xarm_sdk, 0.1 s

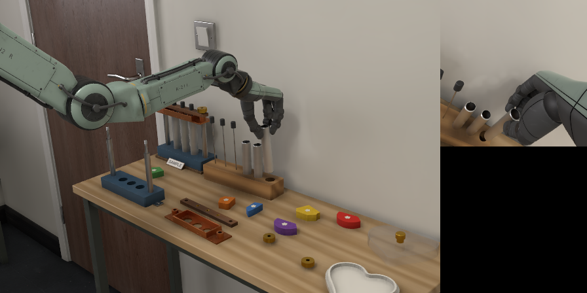R 874 46 194, 17 1 -99, 98 9 17, 15, tips 20 38 148, 31 72 150, 8 72 150, -14 52 68. Base. Camera -97 -1155 749, 53 77 -36, 81 -58 -5
arm.set_servo_cartesian([873.8, 46.4, 194.3, 170.1, 0.2, 95.2])
arm.set_gripper_position(112)
arm.move_thumb(19.6, 37.7, 148.2)
arm.move_index(31.3, 72.1, 149.9)
arm.move_middle(8.2, 72.0, 149.6)
arm.move_ring(-14.1, 52.0, 67.6)
base.move(0.0, 0.0, 0.0)

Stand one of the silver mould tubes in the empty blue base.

arm.set_servo_cartesian([853.8, 45.3, 212.5, 166.5, -0.1, 95.5])
arm.set_gripper_position(2)
arm.move_thumb(21.6, 55.1, 143.1)
arm.move_index(29.4, 63.8, 147.3)
arm.move_middle(7.6, 64.7, 146.4)
arm.move_ring(-14.2, 51.5, 67.6)
base.move(-0.1, 0.0, 0.0)
